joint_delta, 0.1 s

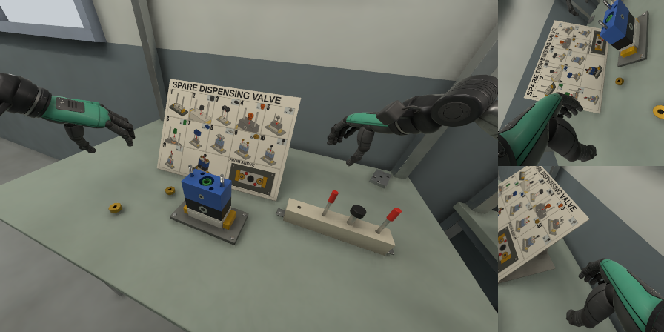R joints 138 98 -102 123 76 -64 26, 510 -380 163, 22 0 -98, 97 4 22, 64, tips 15 7 124, 21 86 125, 4 87 125, -12 87 122, -28 89 109. L joints 79 37 -31 79 79 -83 -59, 671 208 136, 39 0 -92, -21 97 -8, 70, tips 15 -5 125, 21 -89 126, 4 -89 125, -12 -90 122, -28 -91 109. Torso joints 144. Base. Head -16 22. Camera 205 -25 375, 77 -25 -59, -26 -96 7

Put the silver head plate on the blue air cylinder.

R517518471397594515306501t500500500i500501500m500500500r500500500l500500501 L500500500500500500500501t500500500i500500500m500500500r500500500l500499500 B500500500
